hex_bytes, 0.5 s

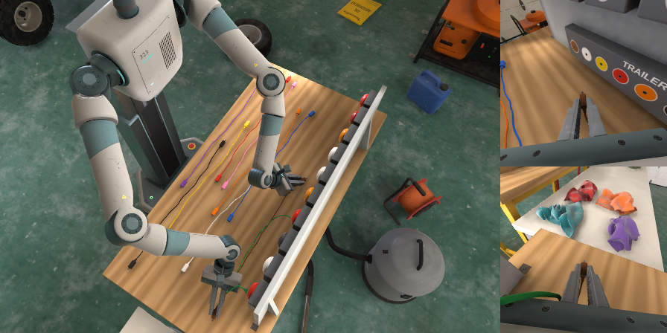R -147 1398 155, -20 71 -68, -96 0 29, 14. L 181 1408 664, 64 71 29, 41 0 -91, 14. Base. Camera 1446, -2 89 46, 100 2 0

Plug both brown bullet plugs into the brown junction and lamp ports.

7E1D1656E9A081063EFFF7295095C776D812886FFF800800800
